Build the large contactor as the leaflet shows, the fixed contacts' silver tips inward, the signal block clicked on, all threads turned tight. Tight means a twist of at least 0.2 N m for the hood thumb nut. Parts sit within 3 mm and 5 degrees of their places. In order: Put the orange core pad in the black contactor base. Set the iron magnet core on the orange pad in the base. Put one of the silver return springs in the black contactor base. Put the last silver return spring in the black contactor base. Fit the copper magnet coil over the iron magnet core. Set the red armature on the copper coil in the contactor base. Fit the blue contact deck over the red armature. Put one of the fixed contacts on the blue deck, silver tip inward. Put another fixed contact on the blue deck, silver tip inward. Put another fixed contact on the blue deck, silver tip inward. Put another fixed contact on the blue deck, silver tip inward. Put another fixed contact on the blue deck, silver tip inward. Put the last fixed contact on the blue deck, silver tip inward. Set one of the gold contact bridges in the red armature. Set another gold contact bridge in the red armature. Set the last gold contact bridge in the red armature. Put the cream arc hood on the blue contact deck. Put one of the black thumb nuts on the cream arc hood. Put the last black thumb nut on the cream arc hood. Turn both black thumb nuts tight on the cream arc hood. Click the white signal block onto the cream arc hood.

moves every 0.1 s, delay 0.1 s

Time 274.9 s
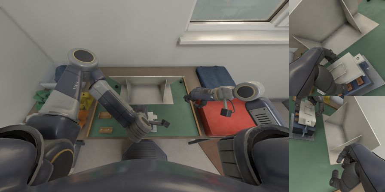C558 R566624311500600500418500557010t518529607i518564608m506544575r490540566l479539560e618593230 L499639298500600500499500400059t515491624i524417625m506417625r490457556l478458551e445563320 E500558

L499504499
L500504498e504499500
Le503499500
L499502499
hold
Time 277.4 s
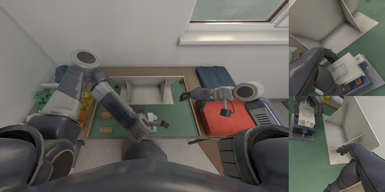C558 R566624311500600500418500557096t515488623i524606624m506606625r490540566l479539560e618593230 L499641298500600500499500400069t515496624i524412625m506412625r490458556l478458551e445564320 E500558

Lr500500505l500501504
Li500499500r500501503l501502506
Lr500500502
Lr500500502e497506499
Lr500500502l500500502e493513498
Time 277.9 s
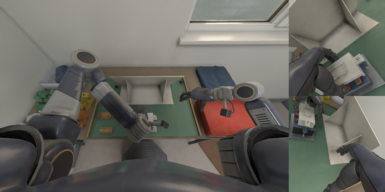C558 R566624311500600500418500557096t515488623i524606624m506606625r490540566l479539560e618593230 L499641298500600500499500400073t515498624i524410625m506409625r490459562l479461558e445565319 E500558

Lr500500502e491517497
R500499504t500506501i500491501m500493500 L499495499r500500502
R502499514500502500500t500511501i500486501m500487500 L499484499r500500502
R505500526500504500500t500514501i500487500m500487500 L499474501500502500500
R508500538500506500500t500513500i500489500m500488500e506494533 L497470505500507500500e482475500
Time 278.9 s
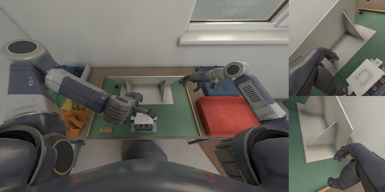C558 R573625346500600499428500569044t515517624i524576625m506577625r490540566l479539560e620588259 L487617306500600499469499405073t515497624i524410625m506409625r490459565l478461559e405548305 E500558

R509506545501507500500t500502500m500495500e492495534 L459487514500517500500e426494425
R509510543501507500500t500498500i500499500m499500500 L459491513500516500500e441507422
R509513542501506499500t501504499i500497499m500496499r500500499 L459493513500516500500e457504424
R508516540501506499500t500502500i500499500m500499500r500500499 L458496512501516500500e472502430
R507519537501506500500t501510498i499495499m500496499r500500498l500500499 L458498510501516500500e482502439
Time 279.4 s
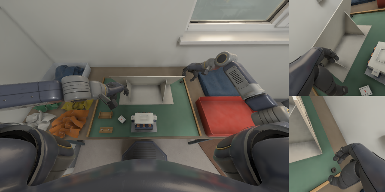C558 R578631371500600500437500578035t515522624i524572625m506572625r490540566l479539559e614586278 L464612314500600499441499419073t515497624i524410625m506409625r490459565l478461559e376546265 E500558

R507524533501506500500t501516496i499492498m500493498r500500497l500500497 L458499508501516500500e490507450
R507530529501506500500t500499500i500501500m500501500r500500501l500500501 L458500507501516500500e492525458
R506534525501506500500t499493502m500503501l500500501 L459501505500517500500e495539469
R503535517501506499500r500500502 L462503502500516500500
R502534509501505499500 L466505501500515500500
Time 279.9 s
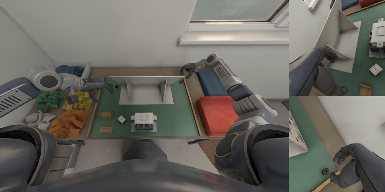C558 R581648386500600500446500584034t515523624i524572625m506572625r490540566l479539559e604590289 L442612318501600500420501440073t515497624i524410625m506409625r490459565l478461559e372559243 E500558

R502527503500503500500 L476506499500511501500
R502517500500502500500 L488506497500507501500
R501508499 L495504497
hold
L500500499
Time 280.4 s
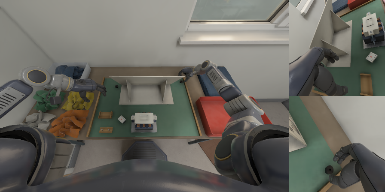C558 R581656387500600500449500586036t515521625i524572625m506572625r490540566l479539559e601594290 L434615318500600500414500449073t515497624i524410625m506409625r490459565l478461559e373564240 E500558

hold
R500500498
R500504498
R500509498
R499512499
R499513499
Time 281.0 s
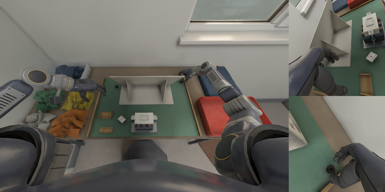C558 R581660387500600500449500586036t515521625i524572625m506572625r490540566l479539559e600595290 L435615318500600500414500449073t515497624i524410625m506409625r490459565l478461559e373564240 E500558

R500510499
R501506499t500505499i500498500m500497500
R500503499t500507499i500496500m500496500
Rt500506500m500496500
Ri500496500m500496500
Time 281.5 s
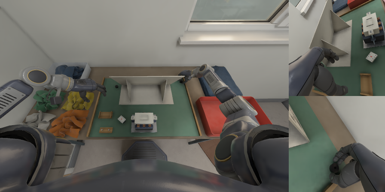C558 R581664387500600500449500586027t515527624i524569625m506569625r490540566l479539559e598597291 L435615318500600500414500449073t515497624i524410625m506409625r490459565l478461559e373564240 E500558

Rt500503500i500496500m500496500
Rt500504500m500496500
Rt500504500i500496500m500496500
Rt500499500i500499500m500496500
Rt501502499m500499500
Rt501507498i500498499m500499499r500501499l500500499
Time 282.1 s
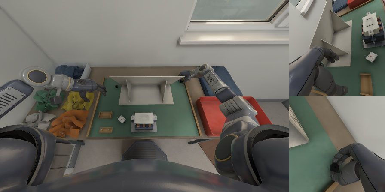C558 R581664387500600500449500586022t515528625i524565625m506564625r490540566l479539559e598597291 L435615318500600500414500449073t515497624i524410625m506409625r490459565l478461559e373564240 E500558

Rt501512497i499497499m500498498r500500497l501500497
Rt500508498m500498499
Ri499496499m500497499r500500497 L499500500t500496500i500503500m500503500
R501494497500499500500r500500497l500500497 L492499505t500488500i500512500m500512500
R504487495500496500500i500495499m500496499 L483499513500498500500t500488500i500512500e499499504
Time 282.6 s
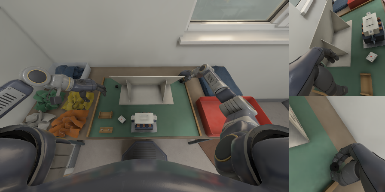C558 R581664387500600500449500586019t515531624i523566625m506564625r490540563l479539556e598596290 L434615318500600500414500450069t515495624i524411625m506410625r490459565l478461559e373564240 E500558

R509478490500491500500t501507498r500500497 L473499522500496499500t500489500i500512500m500512500e500501510
R512471484500486500500r500500497l500501498 L466500529500495499500t500499500i500501500m500503500e500503514
R513464473500480500500t501508498l501501498 L461500534501494500500t500497500i500502500m500502500e500502518
R511460463500476501500t501509498i499495499r500501498l500501498e523487483 L459500538501494500500t501500500i500503500m500503500e501502523
R507461455500474501500t501510498m500496499e523488479 L461500541501493500500t500496500i500505500m500505500e502503529
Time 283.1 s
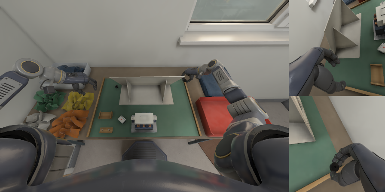C558 R587649378500600500428500570019t515531624i524566625m506564625r491540558l479540553e608591284 L416615334501600500418501442047t515484624i524422625m506422625r490459565l478461559e373566248 E500558

R501466450499472500500m500495498r499501498l500501499e519491478 L464503543501492500500t500496500i500504500e504503533
R495473446499471500500i499494498r499501499l500501499e515495478 L470508547501492500500t500495500e507504538
R490477445499471500500e512497478 L478513550501491500500i500502500m500502500e510506542
R484481445499470500500e510499480 L494522548501490500500i500501500m500501500e513509540
R479485445499469500500i499494499r500501499e507500483 L511529544501489500500e514513536
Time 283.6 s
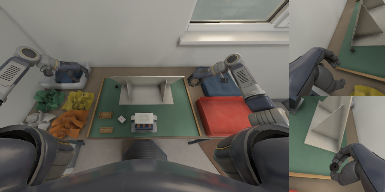C558 R584633350501600501403500523019t515531624i524565625m506563625r490541557l478541551e616589270 L400620360503600501429503430036t515479624i524428625m506428625r490459565l478461559e377569269 E500558

R473488446499469501500e504501488 L526534534502490501500e514515528
R467491449498469501500e501502493 L537536523502491501500e512515520
R461493453499469500500e499502501 L543536513502492500500e510514515
R457495457499469500500e496503508 L547536507502493500500e510512513
R453497461499470500500e497494517 L549535502501493500500e511509514
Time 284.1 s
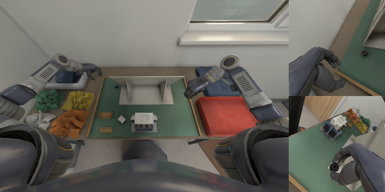C558 R567627323501600501406501465019t515531624i524565625m506563625r490542556l478541551e617590267 L417639375502600503441504419036t515479624i524428625m506428625r490459566l478461559e383576280 E500558

R449498465499471500500e495488526 L549532498501493500500e511506515
R447499469499472501500e487493534 L542527496501495499500e510503515
R446500471499472501500e478500541 L534521496501496499500e510501514
R445501473499473500500e471502545 L521515497
R445502476500474500500e463502547 L511510497
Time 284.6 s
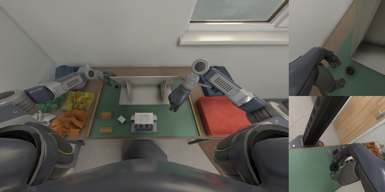C558 R538627305501600500439500421019t515531624i524565625m506563625r490542556l478541551e608587286 L440655374503600504450505414036t515479624i524428625m506428625r490459566l478461559e388578287 E500558

R452504481500478501500e462502540 L504505498
R462506485500483501500e466502530 L501502498500499500500
R477507490500489501500 L500499499
R489508495500494501500
R497505498500497500500
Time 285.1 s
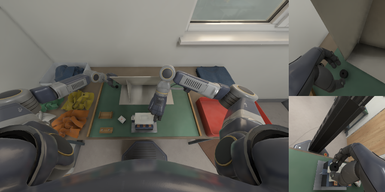C558 R518630297500600500468500405019t515531624i524565625m506563625r490542556l478541551e594589300 L442657374503600504451505413036t515479624i524428625m506428625r490459566l478461559e390578288 E500558

L501499499
R501500500
hold
hold
R499500499
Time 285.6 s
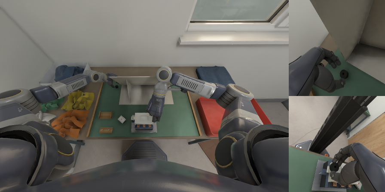C558 R518631298501600500470500405019t515531624i524565625m506563625r490542556l478541551e593589300 L442657374503600504451505413036t515479624i524428625m506428625r490459566l478461559e389578288 E500558

R498501500499500498500
R497502501498500497500
R497502500499501498500
R498503499500501499500
R499503498
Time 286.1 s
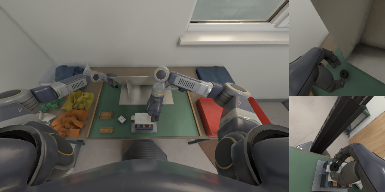C558 R516632298504600498469499405019t515531624i524565625m506563625r490542556l478541551e590589302 L442657374503600504451505413036t515479624i524428625m506428625r490459566l478461559e389578287 E500558

R499503498
hold
R500502499
R501503499
R501504499
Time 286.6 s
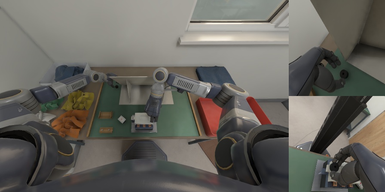C558 R516634298504600498469499405019t515531624i524565625m506563625r490542556l478541551e590590302 L442657374503600504451505413036t515479624i524428625m506428625r490459566l478461559e389578288 E500558

R501504500500500500500
hold
hold
L501505499
L501510499
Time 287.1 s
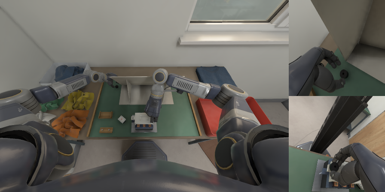C558 R516635298504600498469499405018t515531624i524566626m506563625r490542556l478541551e590590302 L442657374503600504451505413036t515479624i524428625m506428625r490459566l478461559e390579288 E500558

L501512499
L501512499
L501510499
L501505499t500496500i500504500m500504500
L501502499t500495500i500505500m500505500
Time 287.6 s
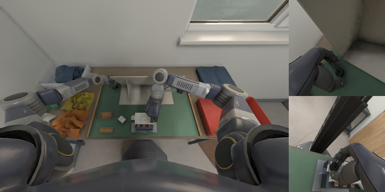C558 R516635298504600498469499405018t515531624i524566626m506563625r490542556l478541551e590590302 L442664374503600504451505413035t515479624i524428625m506428625r490459566l478461559e391583288 E500558

Li500505500m500505500
Lt500495500i500505500m500505500
Lt500496500i500505500m500505500
Lt500496500i500505500m500505500
Lt499500500i500506500m500505500
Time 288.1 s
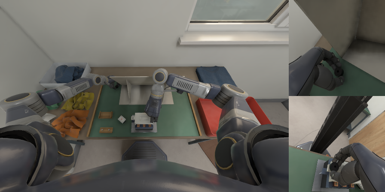C558 R516635298504600498469499405018t515531624i524566626m506563625r490542556l478541551e590590302 L442664374503600504451505413021t515472625i524436626m506436626r490459566l478461559e391583288 E500558

Ri499492497m500497499r500501499l500501500 Lt500497499i500502499m500501499
Lt500492498i499502499m500502499r500500499l501500499
Lt501486496i499503498m500503498r500500497l501500497
L500498499500501500500i499505499m500504498
L499493498500502500500i499506498m500506498r500500497
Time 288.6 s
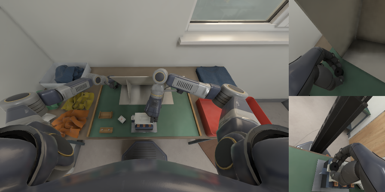C558 R516635298504600498469499405018t515531624i524566625m506564625r490543556l478542551e590590302 L442664374503600504451505413019t515471624i524437625m506437625r490459564l479461558e391583288 E500558

L497486497500502500500i499507498r500500497l501500498
L493476493500505500500t501490498l501499498e490489492
R501500499 L490468486500509500500r500500497l500499498e485486485
L489460477501512500500r499500497l500500498e482487478
L491456467500514500500e480484472
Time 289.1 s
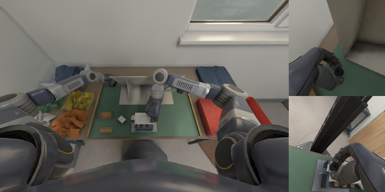C558 R516635298504600498469499405018t515531624i524566625m506564625r490543556l478542551e590590301 L438652370503600504441505419018t516471624i524438625m506438625r491460560l479460554e384577280 E500558

L496458458500516500500t501488497m500505498r500499498l500499498e481484469
L503464452500516500500
L510471449499516500500
L515477447499517500500r499499499l500499499e491491473
L521483446499517500500e493491476
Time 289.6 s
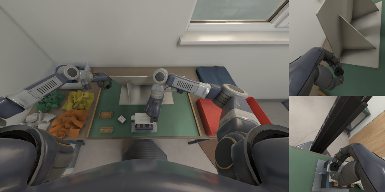C558 R516635298504600498469499405018t515531624i524566625m506564625r490543556l478542551e590590302 L439632345504600504420506440018t516471624i524438625m506438625r490459557l479459552e376570262 E500558

L527487447499517500500e495495480
L533491449499517500500r500499499l500500499e498498489
L537494452499516500500e499498496
L540497456499516500500e500499505
L544498458499516500500e502499516
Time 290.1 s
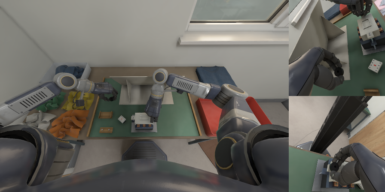C558 R516635298504600498469499405018t515531624i524566625m506563625r490543556l478542551e590590302 L455627318505600502405505468018t516471624i524438625m506438625r490458556l478458551e374568257 E500558

L546500461500516500500e505499526
L546502463500515499500e509500533
L540504469500512499500
L532506477500510500500
L520507486499506500500
